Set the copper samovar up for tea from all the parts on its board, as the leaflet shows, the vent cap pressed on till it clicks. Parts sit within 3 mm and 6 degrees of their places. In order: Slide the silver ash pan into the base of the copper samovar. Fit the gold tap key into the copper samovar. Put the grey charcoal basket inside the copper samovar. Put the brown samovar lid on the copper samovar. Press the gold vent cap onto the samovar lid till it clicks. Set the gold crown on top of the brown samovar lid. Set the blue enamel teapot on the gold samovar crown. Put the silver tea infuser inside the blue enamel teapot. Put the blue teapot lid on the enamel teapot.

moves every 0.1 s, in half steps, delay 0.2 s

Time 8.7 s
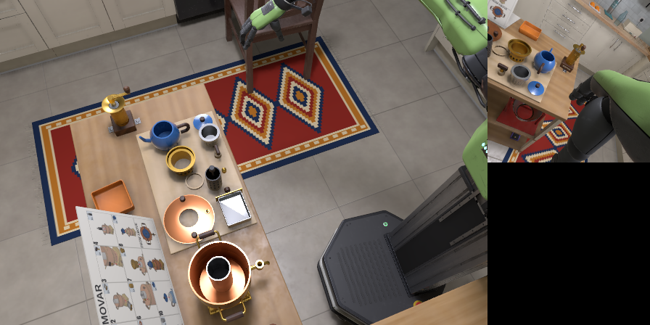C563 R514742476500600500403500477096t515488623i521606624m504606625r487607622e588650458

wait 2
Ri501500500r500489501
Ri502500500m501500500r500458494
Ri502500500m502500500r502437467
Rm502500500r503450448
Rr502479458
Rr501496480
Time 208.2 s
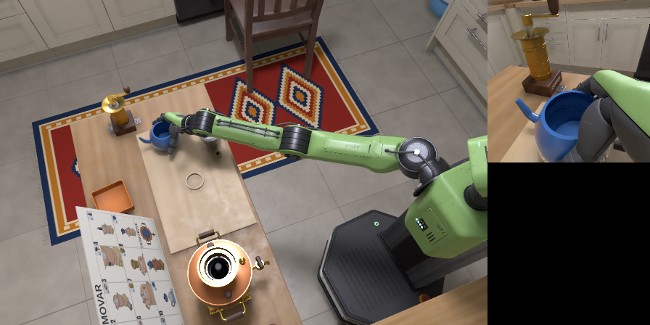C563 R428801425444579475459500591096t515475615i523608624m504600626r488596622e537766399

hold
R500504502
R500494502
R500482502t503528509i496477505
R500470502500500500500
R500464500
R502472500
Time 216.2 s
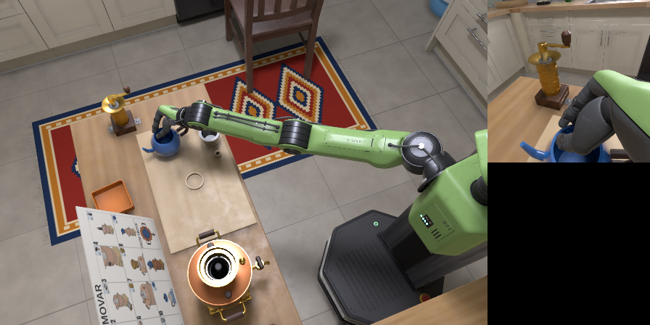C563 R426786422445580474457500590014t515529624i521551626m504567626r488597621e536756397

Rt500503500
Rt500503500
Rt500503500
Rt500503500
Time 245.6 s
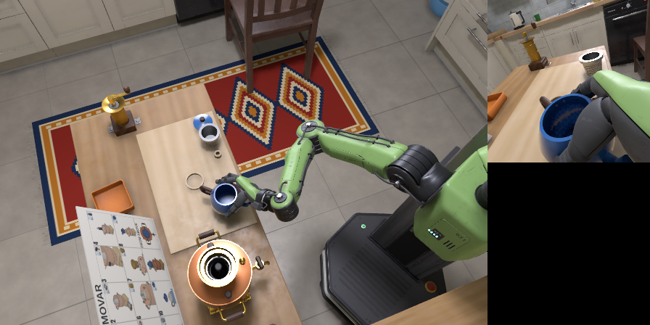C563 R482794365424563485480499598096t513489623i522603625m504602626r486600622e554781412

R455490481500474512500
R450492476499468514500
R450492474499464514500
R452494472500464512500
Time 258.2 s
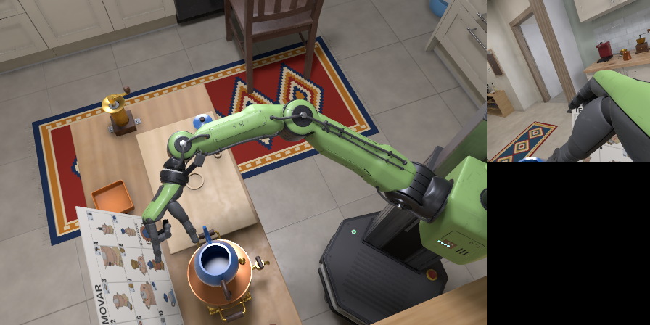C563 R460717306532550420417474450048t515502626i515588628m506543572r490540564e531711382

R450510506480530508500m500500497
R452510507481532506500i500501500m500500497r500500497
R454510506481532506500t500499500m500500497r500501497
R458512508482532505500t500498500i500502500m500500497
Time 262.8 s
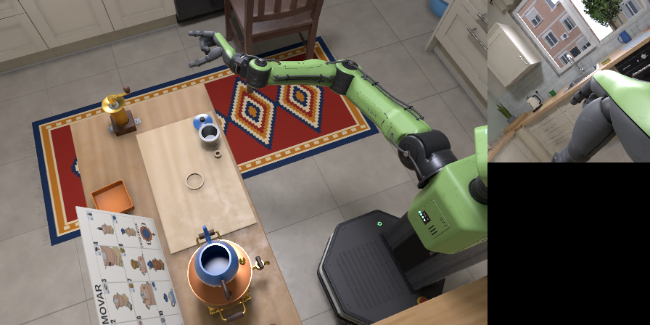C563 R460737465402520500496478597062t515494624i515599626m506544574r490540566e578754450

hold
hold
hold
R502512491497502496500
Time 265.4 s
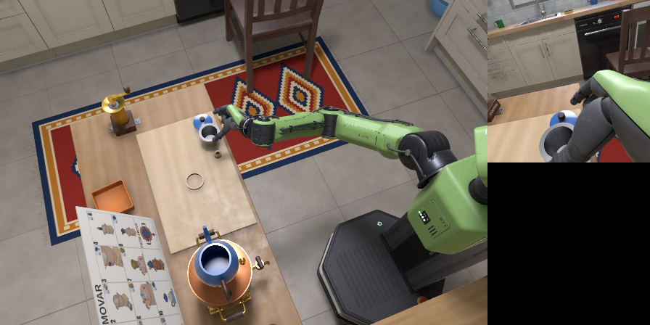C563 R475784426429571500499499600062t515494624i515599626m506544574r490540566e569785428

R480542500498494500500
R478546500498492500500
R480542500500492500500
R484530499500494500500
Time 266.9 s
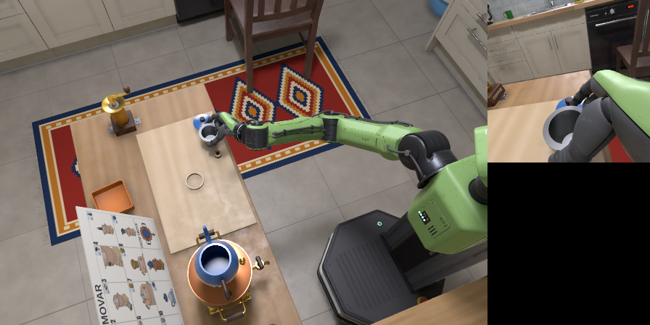C563 R469796425430571494492500600049t515504624i515592626m506544574r490540566e571789426

Rt500504500
Rt500504500i500497500
Rt500505500i501496500
Rt501519499i502482500m500500498r500501498
Rt502532495i503469497m500500497r500500497
Rt502535493i502466495m500500497r500500497
Rt502536493i502465494m500500497r500500497
Rt503535493m500500497r500500497
Rm500500497r500500497
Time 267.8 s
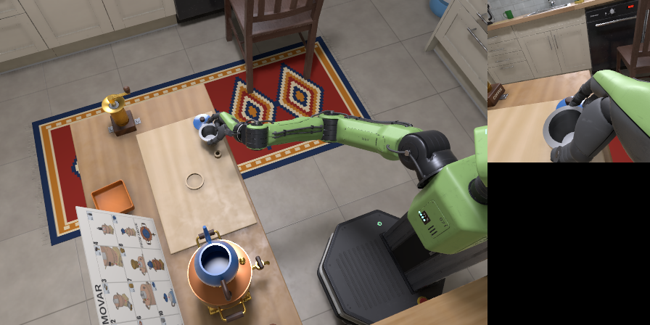C563 R469796425430571494492500600041t515510624i515588626m506544571r490540563e571789426

Rm500500497r500501497
hold
Rm500500497r500501498
R500498500
R500488500m500500497r500501498
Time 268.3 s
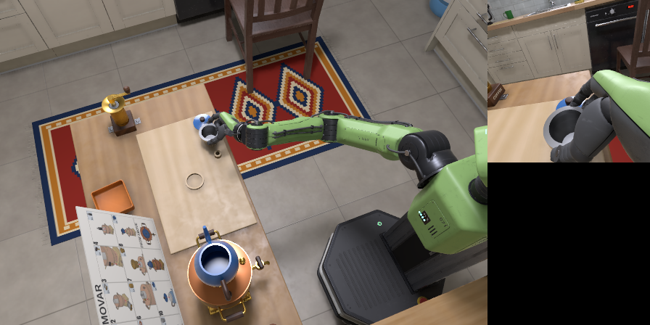C563 R469796425430571494492500600041t515510625i514588626m506544566r490541558e571789426

R500476498500502500500
R500468498m500501498r500501499
R502470498500502500500
R502480500500502500500
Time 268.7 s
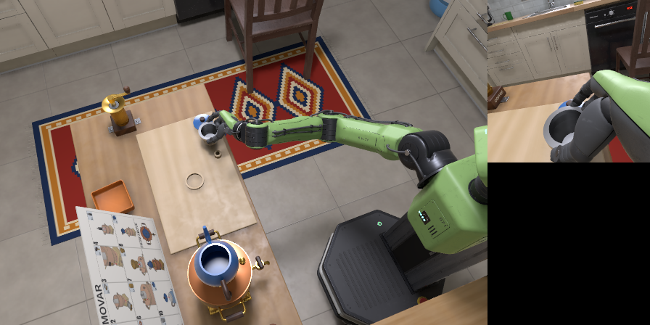C563 R469793425429571495493500600041t515510625i514588626m506544563r490542556e570788425

hold
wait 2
R500500500
hold
R498500502
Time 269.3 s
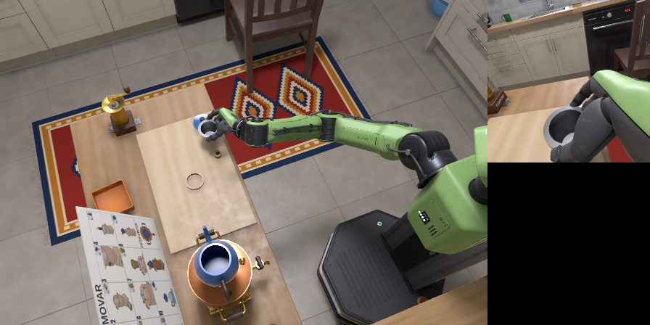C563 R469790425429571495494500600041t515510625i514588626m506545562r490543556e568787425

hold
hold
hold
R495488487500496500500
R488476472498492500500
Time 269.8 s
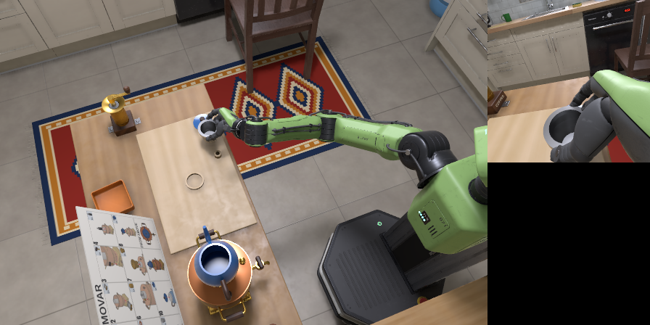C563 R469790426429571496494500600041t515510625i514588626m506545562r490543556e568787425

R479460455498486500500
R474446442498482498500
R472436430498480498500
R471430424498476500500
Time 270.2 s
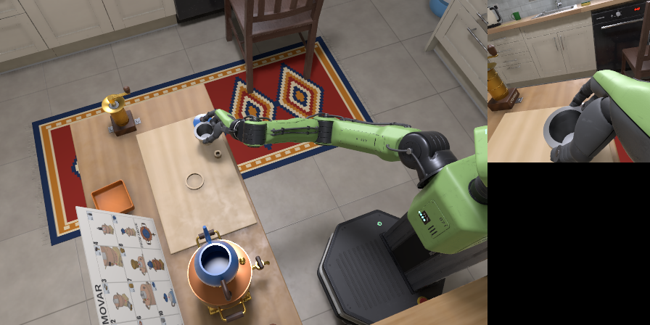C563 R467785420430571491488501599041t515510625i514588626m506545562r490543556e565787421

R473428424498476500500
R477426423498476500500
R481426422500474502500
R485426422500474502500
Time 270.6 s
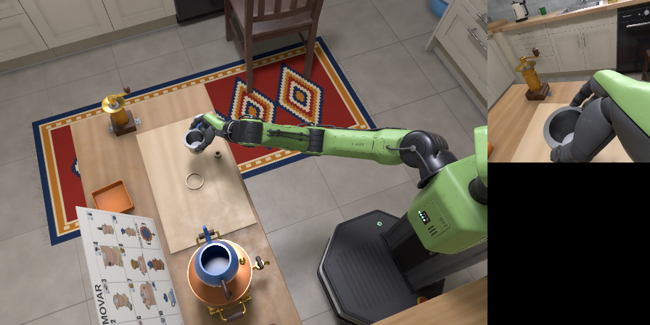C563 R460769403433571478471503596041t515510625i514588626m506545562r490543556e555784410

R488426421500474500500
R490426420500474500500
R494426420500474502500t502535492r500501500
R498426419498476502500
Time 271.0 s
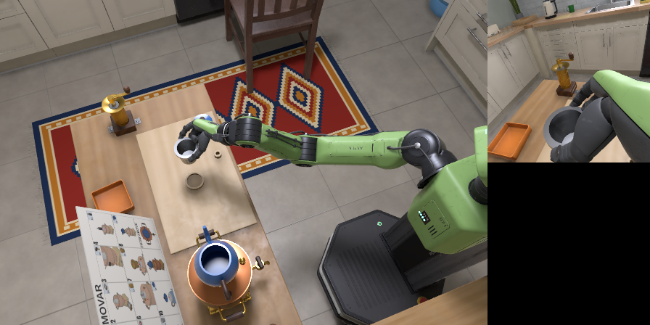C563 R457754387438571466454502589041t515510625i514588626m506545562r490543556e546778397

R502426418498476502500
R506426417500476502500
R510430418500476502500
R514430418500476502500
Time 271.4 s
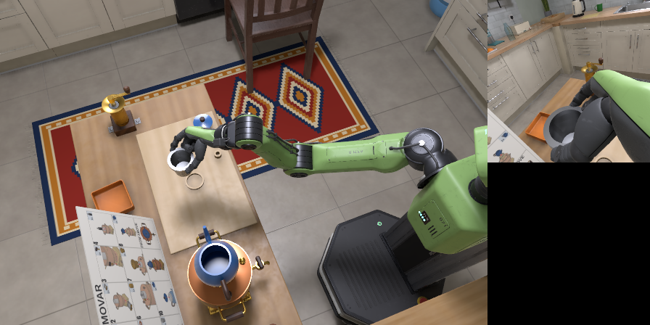C563 R457739369444570455439502579041t515510624i514588626m506545562r490543556e539769385

R518430415500476500500
R520432415500476500500
R524434416500476502500
R528438415498478502500
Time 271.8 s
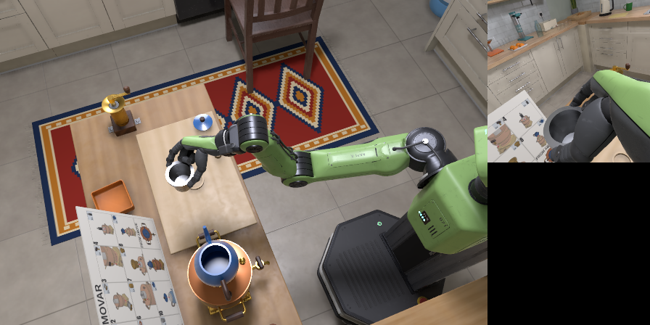C563 R461724352453570447426501567041t515510624i514588626m506545562r490543556e536758372

R532440414498478502500
R536444413500478502500
R539448411500478502500
R543456408500478500500
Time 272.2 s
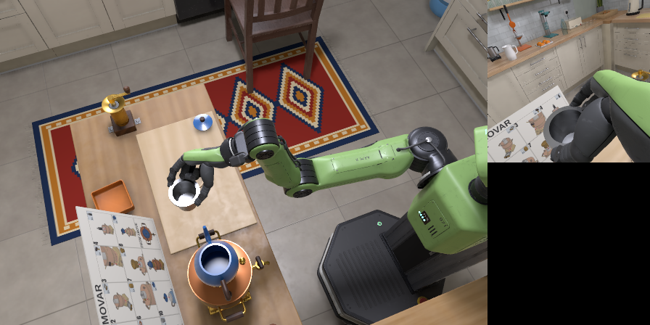C563 R467712334461569440416500554041t515510624i514588626m506545562r490543556e535748361

R547468407502478500500
R549480407502478498500
R548496411502478498500
R544512422500480500500
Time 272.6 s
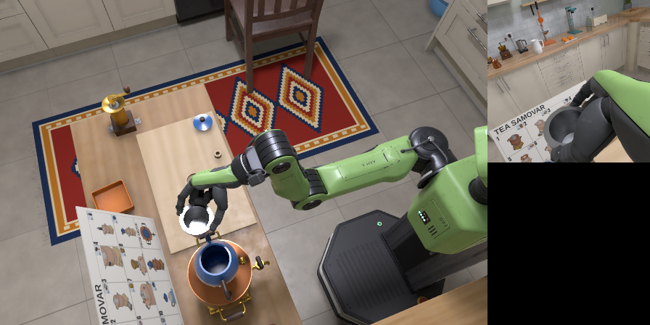C563 R476704315471570435408499540041t515510624i514588626m506545562r490543556e538740349

R529528449500488500500
R514534477500494500500
R505522495
R502508498
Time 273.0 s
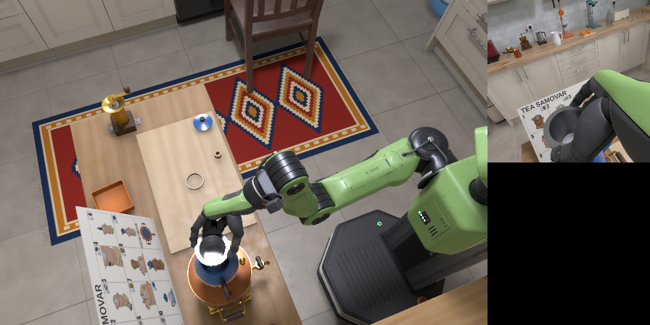C563 R484706302479571432405500530041t515510624i514588626m506545562r490543556e542741340

hold
R502500498500500498500
hold
Rt501535493i504464494
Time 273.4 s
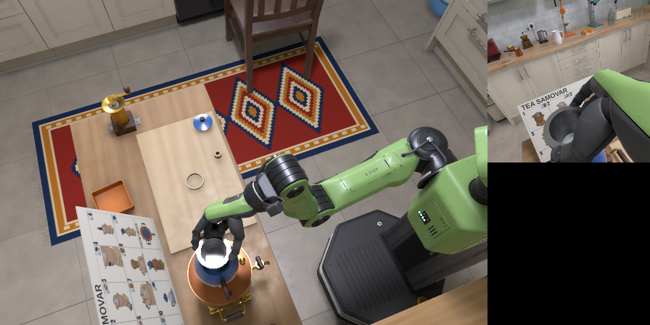C563 R484709302479570432404500529041t515510624i514588626m506545562r490543556e542744339

hold
R500504500
R500510500
R498512502
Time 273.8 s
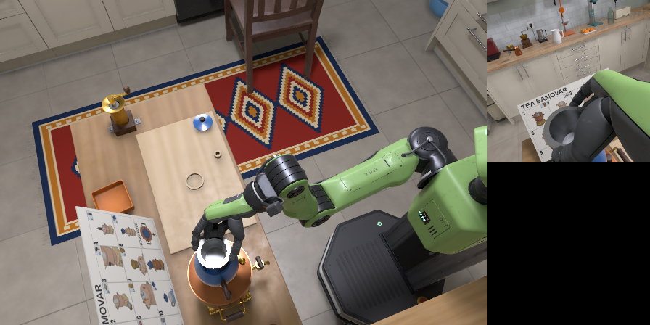C563 R484709302480571432404500529041t513510624i515588626m506545562r490543556e542744339

R500512502
R500512500
R502514500t505535493
R502522500
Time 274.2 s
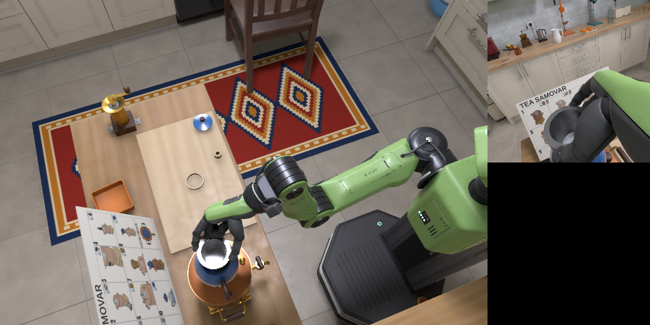C563 R484711302480570432404500529041t513510624i515588626m506545562r490543556e542746339

R500534500
R500540500500498500500
R500540500
R500532500
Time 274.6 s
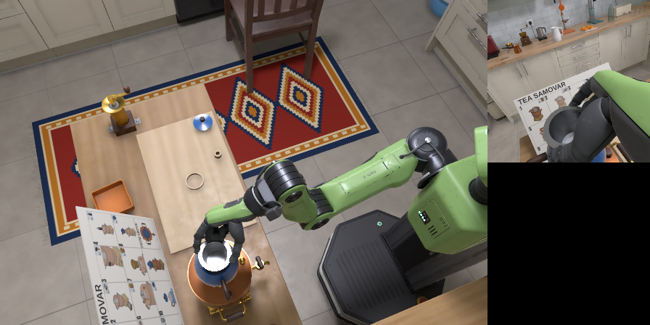C563 R484717302480570432404501529041t514510624i515588626m506545562r490543556e543751340

R500524500
R502512500
hold
hold
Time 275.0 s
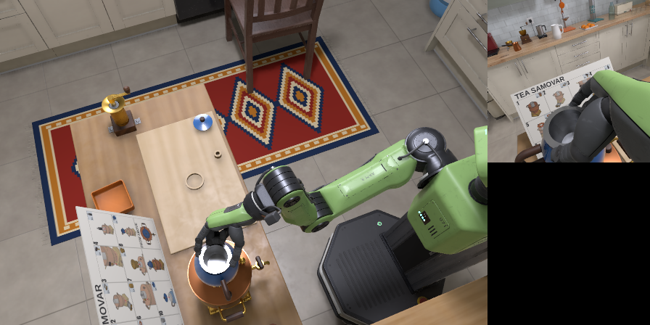C563 R484723302480570432404500528041t515510624i515588626m506545562r490543556e544757340

hold
Rt502518498i501482499
R500500500t500501500i500500501
Rt500499500i500501500
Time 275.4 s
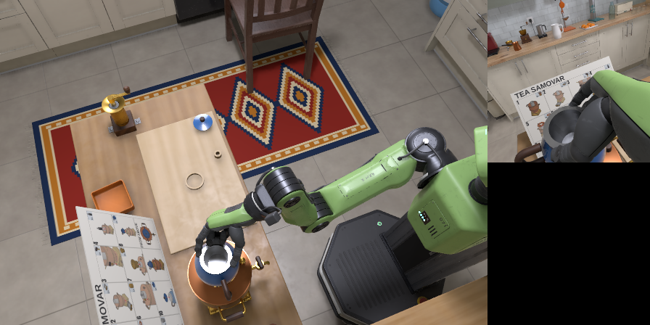C563 R484724302480570432404500528041t515510624i515588626m506545562r490543556e544758340

Rt500497500i500502500
Rt500497500i500503500
Rt500489500i500508500m500499503r500499502
Rt500489500i500508500m500499507r500499505
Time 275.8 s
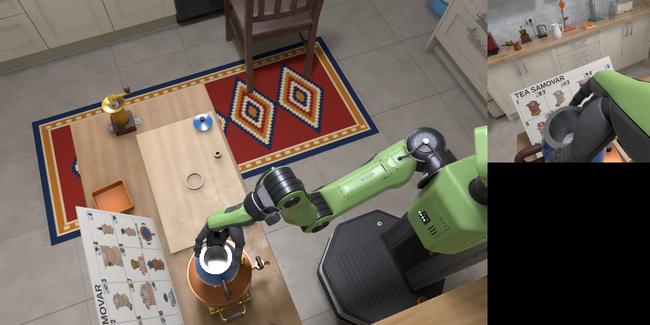C563 R484724302480570432404500528046t515507624i515591626m506545562r490543556e544758340

Rt500493500i500503500m500498507r500499505
R500494502i500497500m500500506r500499505
R501486506m500500505r500499504
R504478511500502502500t500501500i500499499r500498504
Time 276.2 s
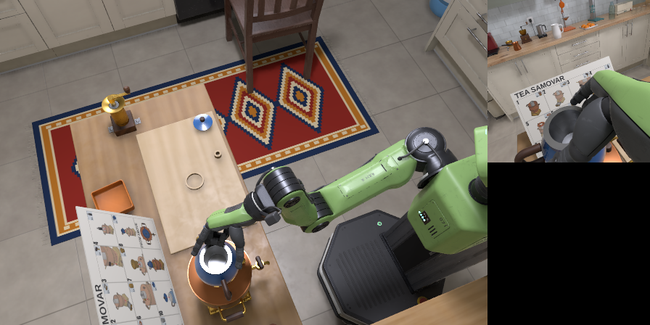C563 R484724302480570432404500528059t515497625i515598626m506543569r490542561e544758340

R505472515m500500503
R505468517500504502500r500499502
R505470515499502504500
R504480511499502504500
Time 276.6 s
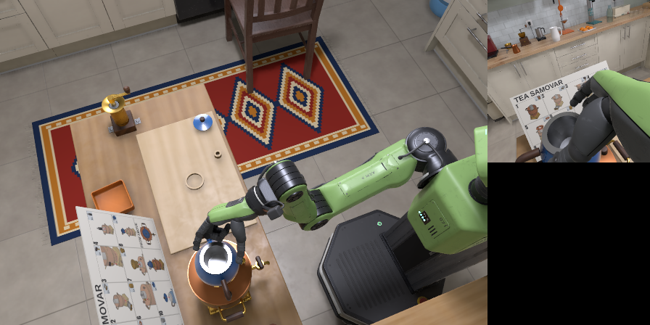C563 R485719304479570432404499530057t515498625i515596625m506543574r490540565e543755340

hold
hold
hold
R494504513498506498500t500507500i500490500
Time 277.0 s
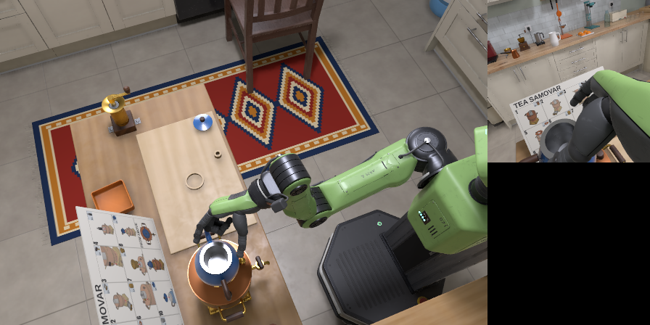C563 R486715306476570432405498531057t515498625i515596625m506543574r490540566e542753341

R488506533494512499500t500511500i500487500
R483512558491520498500t500511500i500487500
R478516576487526498500t500510500i500487500
R475522589487532496500t500510500i500488500
R474528597487534496500t500509500i500495500
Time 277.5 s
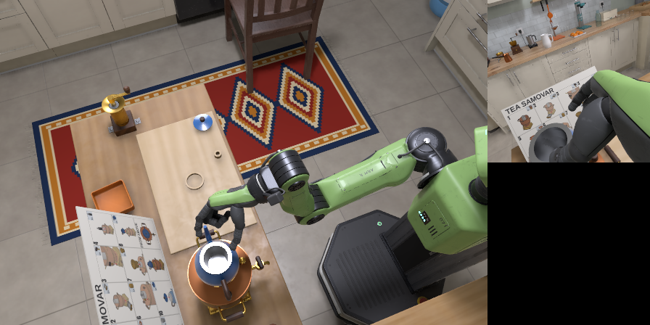C563 R483716313471567432408500538041t515507625i515583625m506543574r490540566e541755345

R475534601487536496500t500509500i500496500
R477536602487536498500t501505499i501491499m500500499r500500499
R479538600490534500500t501501500i500498500m500501500r500501500
R483542599492534500500t500506499i500494499
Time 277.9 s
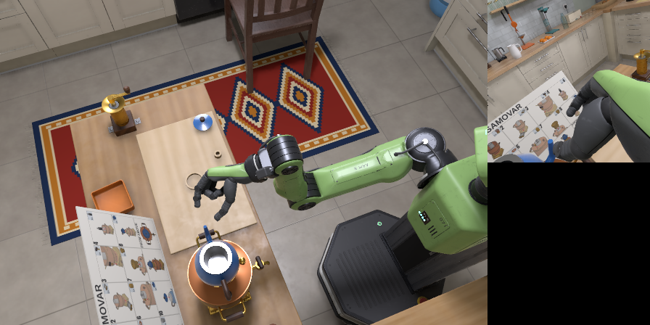C563 R478722332457561434419507559025t515519625i515574625m506543574r490540566e539762358

R485546599492534500500t499501500i499503500r500500501
R487546598494534499500
R489548598496532499500
R493550599496532501500t500499500
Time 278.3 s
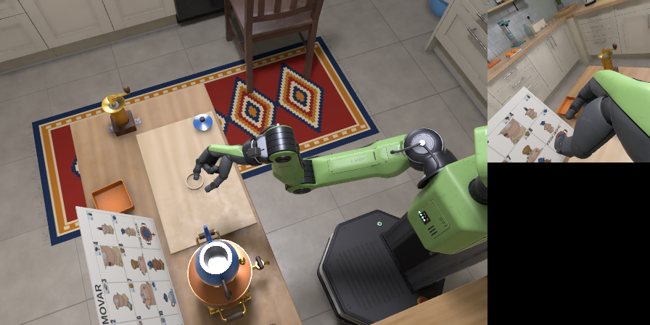C563 R474729350443557441434511574018t515523624i516568625m506544574r490541566e540770374

R497552596498532502500m500499500
R499552596500530502500
R499552596500530500500
R502552593500530502500
